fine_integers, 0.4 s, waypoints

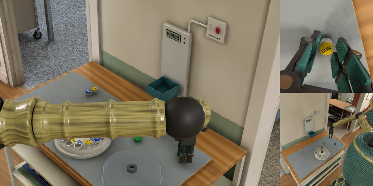R 725 -480 48, 0 0 -100, -74 -68 0, 30. Base. Camera -396 -1066 1243, 66 48 -58, 60 -80 2
72507,-47994,4775,-28748,12630,86,2958,0,0,0

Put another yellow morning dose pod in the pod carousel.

72545,-47963,5157,-28746,12630,89,1617,24,0,-3
